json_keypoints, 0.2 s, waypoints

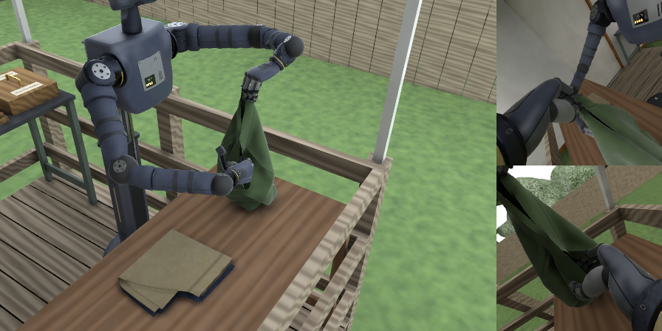R 514 -63 277, -68 61 -40, 66 75 0, 30, tips 15 24 124, 21 70 125, 4 69 125, -12 70 122, -28 72 109. L 515 30 494, -15 -27 -95, 46 83 -31, 0, tips 17 -56 118, 24 -60 126, 4 -55 124, -13 -51 121, -28 -53 110. Base. Camera 1187 -1194 1224, -39 71 -59, 87 49 2
{"right": {"points": [595.8, -135.7, 325.1, 497.0, -81.6, 276.6, 530.3, -44.2, 276.6], "thumb": [14.9, 24.4, 124.1], "index": [20.9, 69.6, 125.4], "middle": [4.0, 69.4, 125.2], "ring": [-12.3, 70.0, 121.7], "little": [-27.7, 72.3, 109.2]}, "left": {"points": [532.4, 62.1, 608.5, 519.2, 38.1, 491.2, 510.0, 21.5, 497.4], "thumb": [16.9, -56.3, 118.0], "index": [24.1, -59.8, 126.5], "middle": [3.5, -55.0, 124.4], "ring": [-12.6, -50.7, 121.5], "little": [-27.8, -53.4, 109.6]}, "base": [0.0, 0.0, 0.000]}

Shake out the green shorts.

{"right": {"points": [589.2, -128.0, 325.0, 490.3, -74.0, 276.6, 523.7, -36.3, 276.6], "thumb": [15.0, 24.3, 124.1], "index": [20.9, 68.6, 125.2], "middle": [4.0, 69.9, 125.2], "ring": [-12.3, 70.5, 121.7], "little": [-27.6, 73.1, 109.2]}, "left": {"points": [532.5, 61.2, 608.6, 519.1, 37.4, 491.3, 509.9, 20.7, 497.4], "thumb": [21.0, -79.4, 101.3], "index": [19.5, -33.7, 114.5], "middle": [5.1, -45.0, 119.4], "ring": [-12.7, -51.6, 121.5], "little": [-27.8, -54.3, 109.6]}, "base": [-0.2, 0.0, 0.000]}
